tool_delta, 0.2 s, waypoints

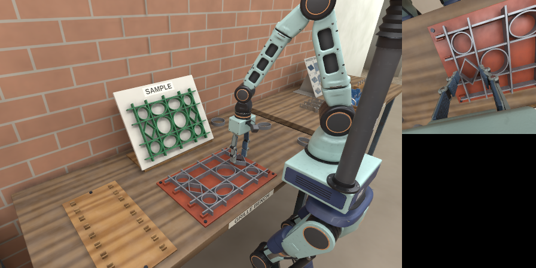R 163 582 888, 0 100 1, -75 0 -66, 57. Base. Camera 650, 0 48 88, 100 0 0

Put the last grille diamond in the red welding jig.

R500501504500500500491 B500500500
